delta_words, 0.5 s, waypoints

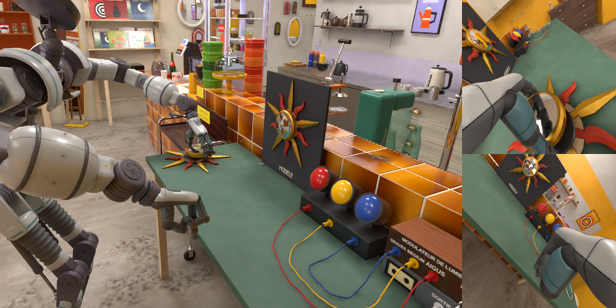R -90 560 788, 35 93 -14, 81 -22 54, 0, tips 30 54 100, 26 60 154, 8 55 93. L -154 654 1657, 2 100 -2, -70 2 72, 119, tips 21 18 149, 30 -131 153, 6 -130 154. Base. Camera 707, 1 38 93, 100 -2 0

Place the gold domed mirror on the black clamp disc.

R right 0t500501501i500500500m500500500 L left 28 down 16 away 8 tipaway 2 tipright 2 close 6t499483503i499522505m501508501 B500500500
